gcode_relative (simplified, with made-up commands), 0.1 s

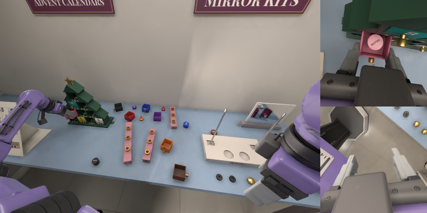R 300 -135 1184, 0 0 -100, 87 -50 0, 72. L 407 770 979, 45 12 -88, 26 -97 0, 53. Base. Camera 130 33 1469, 72 30 -62, 38 -93 0

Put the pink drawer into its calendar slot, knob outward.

T2 G91 G1 X2.3 Y0.3 Z-0.1 A0.0 B0.0 C0.0 S50.3
